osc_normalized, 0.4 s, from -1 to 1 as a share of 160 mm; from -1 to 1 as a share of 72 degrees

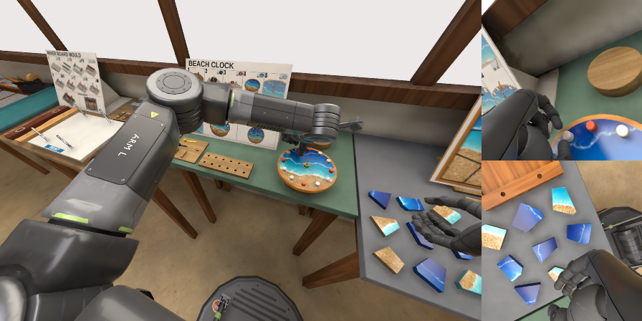R 436 -271 899, 71 34 -61, -55 -26 -79, 20, tips 15 30 125, 21 65 125, 4 65 125, -13 65 121, -27 67 109. L 599 24 835, 4 2 -100, -90 -44 -4, 8, tips 17 -31 106, 18 -62 107, 7 -45 63, -10 -43 56, -22 -42 51. Base. Camera 159 30 1253, 59 29 -75, 37 -93 -7

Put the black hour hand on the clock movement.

[-0.002, 0.003, 0.002, 0.000, 0.000, 0.000, 0.57, 0.000, 0.000, 0.000, 0.000, 0.000, 0.000, 0.000, 0.000, 0.000, 0.000, 0.000, 0.000, 0.000, 0.000, 0.000, -0.076, 0.480, 0.082, 0.000, 0.000, -0.149, 0.86, 0.000, -0.006, 0.004, -0.003, -0.006, 0.000, -0.006, 0.008, 0.062, 0.001, 0.014, 0.039, 0.002, 0.011, 0.027, 0.000, 0.000, 0.000]
